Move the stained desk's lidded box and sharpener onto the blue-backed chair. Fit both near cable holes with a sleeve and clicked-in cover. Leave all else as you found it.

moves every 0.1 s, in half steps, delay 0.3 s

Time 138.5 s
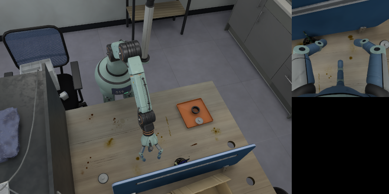C555 R526821368516586451410533528079t500453646i541523646m459524647e491714462

R579532568508490499500
R577536572510490500500
R574538572512490501500
R571538573512490501500
R568540573512488501500
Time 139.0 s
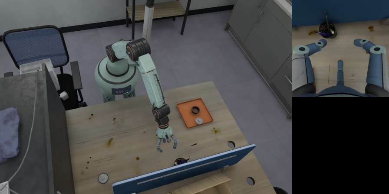C555 R551829388522589460407532520079t500453646i541523646m459524647e503716467

R568542577512488501500
R565542578510490503500
R562542578509490504500
R561542580509488504500
R557542579512488504500
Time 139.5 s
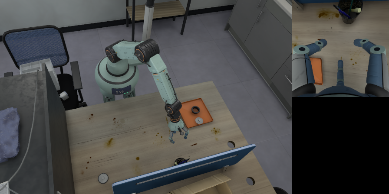C555 R571840408524593471405529513079t500453646i541523646m459524647e515721471

R550540575509490504500
R537528555508494503500
R521518537506496502500
R509508519
R503502507500498500500
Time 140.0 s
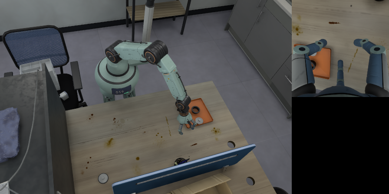C555 R586851429522596482403523506079t500453646i541523646m459524647e526727475

R500500500
hold
hold
hold
hold
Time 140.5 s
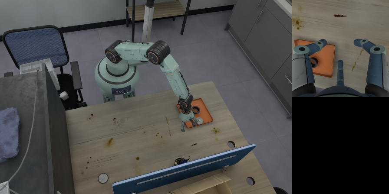C555 R588853433522596484403523505079t500453646i541523646m459524647e527728476

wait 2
B499500498
B495502492
B491504483
B486506473
B481508465
B476510457
R500498500 B472511449
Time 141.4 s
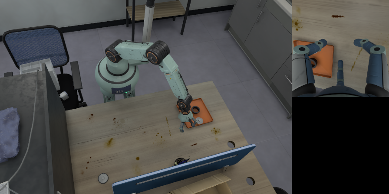C555 R586853432521596483403523507079t500453646i541523646m459524647e526728477

B469513442
B466515436
B463517431
B461518427
B460518424
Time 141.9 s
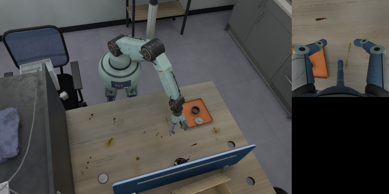C555 R570853427518596480406523524079t500453646i541523646m459524647e519728481

B459519421
B458519419
B457520419
B457520419
B458519421
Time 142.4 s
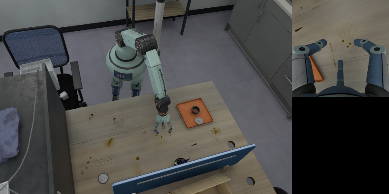C555 R541853425511596475418523552079t500453646i541523646m459524647e508728494

B460518425
B462517429
B464516433
B468514439
B471512445
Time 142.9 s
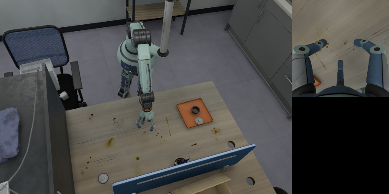C555 R516853431504596473435523572079t500453646i541523646m459524647e504728505

B475511452
B479509460
B483507469
B488505477
B493503486
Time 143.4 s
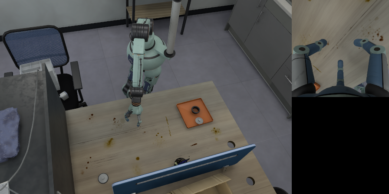C555 R497853441498596473453523585079t500453646i541523646m459524647e502728515

B497501495
B496500497
B491500494
B485500489
B479501485
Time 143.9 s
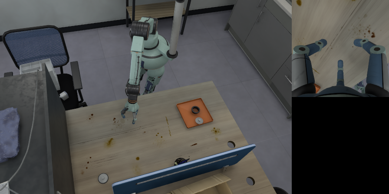C555 R492853445496596473460523589079t500453646i541523646m459524647e502728519

B473502481
B468502477
B462502472
B457503469
B453504465
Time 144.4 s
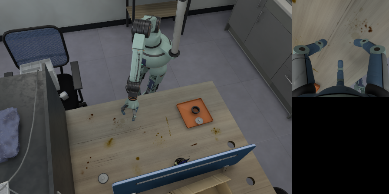C555 R491853453494596473464523591079t500453646i541523646m459524647e507728528

B449504463
B445504459
B442505457
B438505455
B435505452
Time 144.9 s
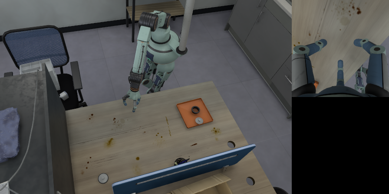C555 R493853473491596474476523594079t500453646i541523646m459524647e519728546

B433506451
B430507449
B429506448
B428506447
B427507446
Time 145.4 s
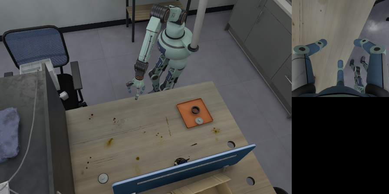C555 R499853498487596476492523597079t500453646i541523646m459524647e534728564

B427507446
B428507447
B429506449
B431506449
B433506450
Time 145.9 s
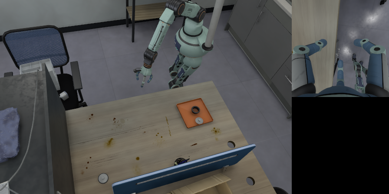C555 R514853530482596480514523596079t500453646i541523646m459524647e565728588

B435506452
B438505455
B441505457
B444504459
B448504461
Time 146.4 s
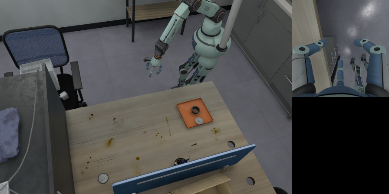C555 R530853551478596483530523592079t500453646i541523646m459524647e588728599

B452503465
B456503468
B462503472
B467502476
B472501479
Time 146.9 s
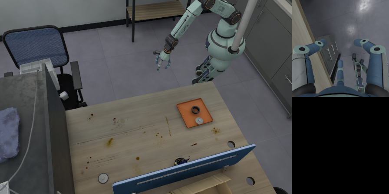C555 R547853568476596487544523587079t500453646i541523646m459524647e611728606

B478501484
B484501488
B489501492
hold
B495502498
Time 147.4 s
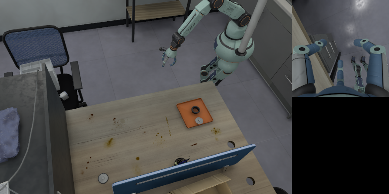C555 R558853577475596489552523583079t500453646i541523646m459524647e625728609

B488507495
B477513490
B466519487
B457524484
B451528480
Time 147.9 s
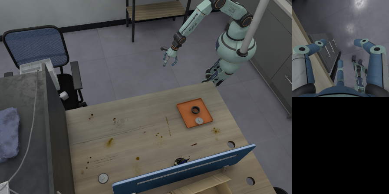C555 R561853578475596489553523581079t500453646i541523646m459524647e629728608

B448530478
B446531478
B445532478
B446531478
B451528480
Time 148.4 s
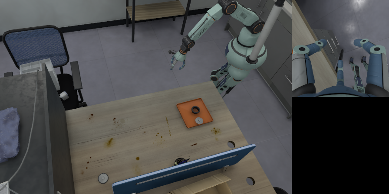C555 R577853568474596491559523578079t500453646i541523646m459524647e647728594

B457525482
B464521485
B473515489
B483509493
B494504498
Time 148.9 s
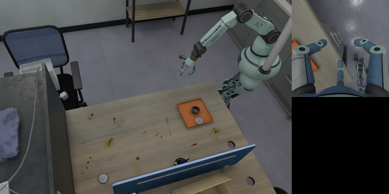C555 R596853554473596493565523572079t500453646i541523646m459524647e669728573

B499505509
B499511523
B497519539
B496526551
B495529559
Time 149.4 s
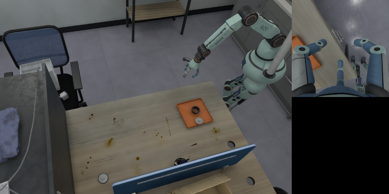C555 R600853548474596493565523572079t500453646i541523646m459524647e672728566

B494531562
B494529559
B495526552
B497520540
B498512525
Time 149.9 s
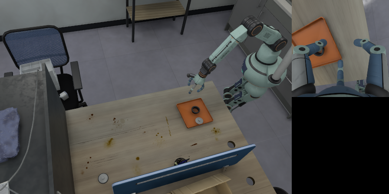C555 R609853503476596488549523584079t500453646i541523646m459524647e676728534

hold
hold
hold
hold
hold
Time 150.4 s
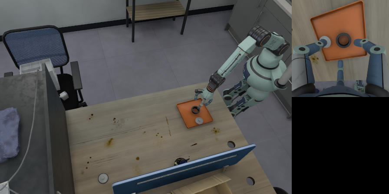C555 R617853481477596486539523589079t500453646i541523646m459524647e679728523

hold
hold
hold
hold
hold
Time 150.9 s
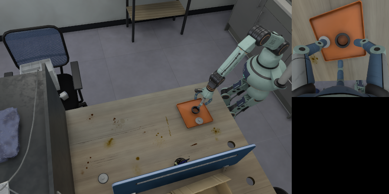C555 R616853482477596486540523589079t500453646i541523646m459524647e679728523

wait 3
R497514498505500493500
R492528497509500487500
R485546494513500478500
R482556494517498473500
R486558495515498476500
R490550497510500483500
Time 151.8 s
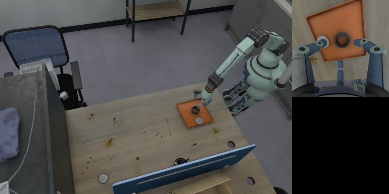C555 R616857482484598490541516590079t500453646i541523646m459524647e675736521

R496542499
R498536499501500498500
R500526500
R500518500
R500510500
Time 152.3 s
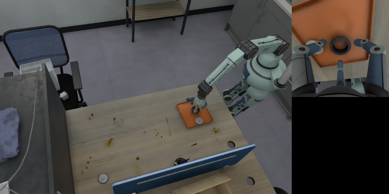C555 R613871481500600500542500591079t500453646i541523646m459524647e669754517

hold
hold
hold
Rt500505500i496498500m504497500
hold
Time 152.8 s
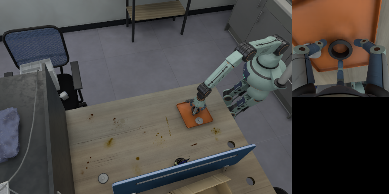C555 R613874481500600500542500591079t500453646i541523646m459524647e669755517

Rt500505500i496498500m504497500
Rt500505500i496498500m504498500
Rt500505500i496498500m505498500
Rt500505500i496498500m505498500
Rt500501500i496498500m500499500
Rt500502499m503497499
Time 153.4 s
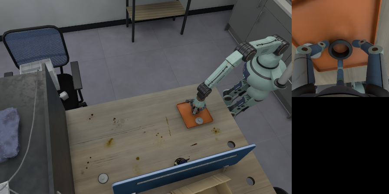C555 R613874481500600500542500591066t500460646i536521646m464521647e669755517

Rt500508498i490494498m510494497
Rt500513497i485491496m518491495
R500496500t500514497i484490495m518490495
R500490500
R500476500
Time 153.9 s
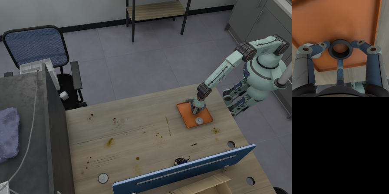C555 R613874481500600500542500591061t500462646i533519647m466519646e669755517

R500462500
R502452494
R509450487499498502500
R521450471495494507500
R536452452495490511500
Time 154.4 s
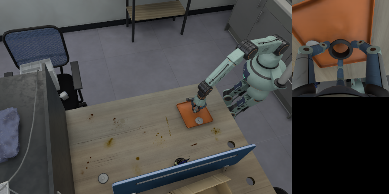C555 R613867481500600500542500591060t500463646i533519647m467519646e670750517

R547458438491488513500
R556468427488486516500
R562480424486484517500
R564490423485484514500
R566500424489482509500
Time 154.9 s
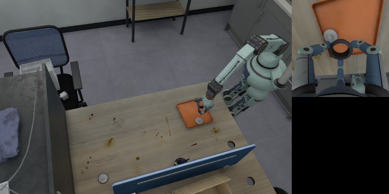C555 R623855467489599492532511594060t500463646i533519647m467519646e680735513

R569508427494482505500
R574512430500482500500
R578514435506480495500
R581518437511480491500
R582522440516480487500
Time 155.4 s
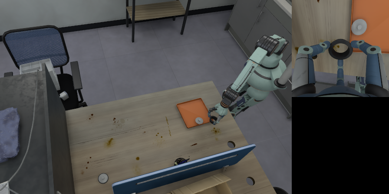C555 R640855447483597482517521596060t500463646i533519647m467519646e689732506

R580528446519482487500
R574532452516484487500
R558528463513486489500
R539520476510490493500
R521512488
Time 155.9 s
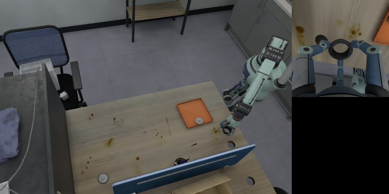C555 R662861432495600494500506600060t500463646i533519647m467519646e697740493

R509506494501498498500
R504502498
hold
hold
hold
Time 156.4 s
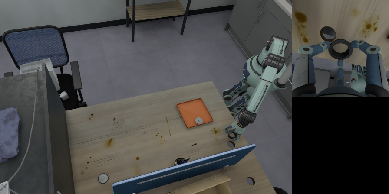C555 R670865427500600500494500600060t500463646i533519647m467519646e701748487

R501504491
R502510480
R503518465
R504524456
R504526456
R504526463
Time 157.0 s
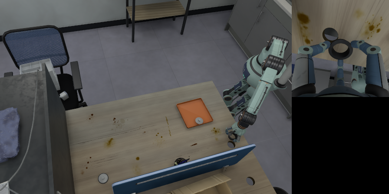C555 R670867422500600500494500600060t500463646i533519647m467519646e702753484

R502526477
R500526490
R500524497
R500520500
R500514500
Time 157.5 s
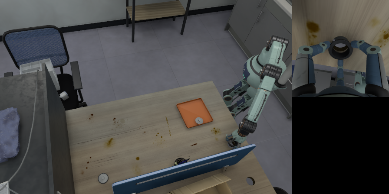C555 R671874414500600500494500600060t500463646i533519647m467519646e703766480

R500508500
hold
Ri483491494m515490495
R502502501
hold
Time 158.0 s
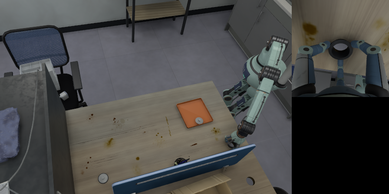C555 R671877414500600500494500600060t500463646i533519647m467519646e703768480

hold
Rt500510497i488493496m512493497
Rt500503499i496498499m504498499
Rt500499500i501500500m499501500
Rt500497500i502502500m497502500
hold
Ri501501500
hold
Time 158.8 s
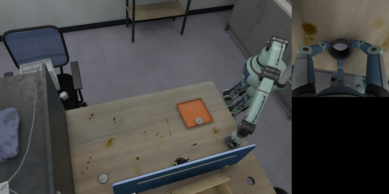C555 R671877414500600500494500600063t500461646i535519646m466519646e703768480

R498492499
R498484499
R498480499t500499500
R499482502
R499490502
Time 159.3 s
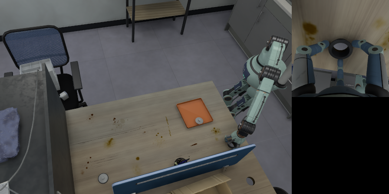C555 R671876414500600500494500600067t500459646i536521646m464520646e703767480

R500496500
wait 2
Rt500506500i495497500m505498500
Rt500512500i490494500m510495500
Rt500512500i490495500m510494500
Rt500512500i490495500m510494500
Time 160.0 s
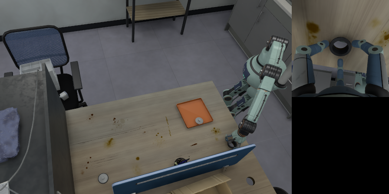C555 R671873414500600500494500600067t500458646i536521646m464520646e703765481

Rt500511500i490495500m510494500
Rt500502499i497498499m503498499
Rt500511496i486491494m515492494
Rt500503500i497498500m503498500
hold
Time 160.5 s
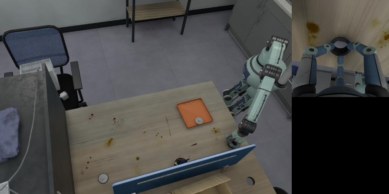C555 R671873414500600500494500600036t500476647i523514646m477513646e703765481

Rt500501500i499499500m501499500
Rt500513495i484491492m516491492
Rt500503499i496498499m504498499
Rt500506497i492495496m508495496
Rt500492504i509506505m490506505
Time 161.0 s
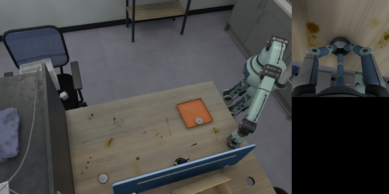C555 R671873414500600500494500600019t500482645i515509644m485509645e703765481

Ri509505505
Rt500493503
hold
hold
hold
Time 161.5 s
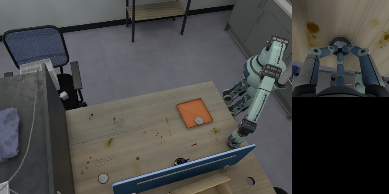C555 R671873414500600500494500600017t500483646i514508645m486508645e703765481

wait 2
R500502500
R500506500
R500510500
R500514500
R500522500
R500530500
